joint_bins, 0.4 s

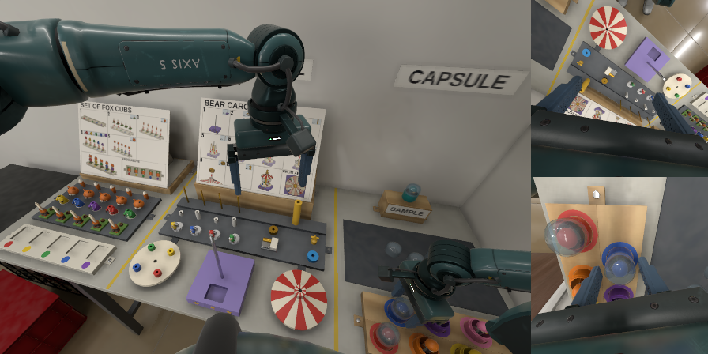R joints 44 86 -89 123 -121 56 -34, 254 -376 53, -1 -1 -100, 99 -16 0, 57. L joints 111 1 -96 83 -69 87 -100, 409 -77 361, 0 0 -100, 0 100 0, 110. Torso joints 495. Base. Head -10 40. Camera 113 -15 629, 75 -13 -64, -17 -98 0

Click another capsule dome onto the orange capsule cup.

142 139 145 130 158 147 105 131 128 128 128 127 128 128 128 255 128 128 128 128 128 128
